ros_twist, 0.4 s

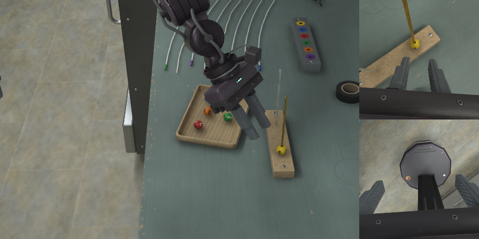R 304 42 310, 0 0 -100, 0 -100 0, 110. L 504 509 71, 58 8 -81, 1 -100 -8, 29. Camera 994 -236 817, -53 57 -63, 75 66 -4

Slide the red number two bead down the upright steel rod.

right_twist: {linear: {x: 0.001, y: 0.000, z: 0.000}, angular: {x: 0.00, y: 0.00, z: 0.00}}
right_gripper: {position: 0.110}
left_twist: {linear: {x: -0.105, y: -0.019, z: 0.018}, angular: {x: 0.14, y: 0.72, z: -1.03}}
left_gripper: {position: 0.029}
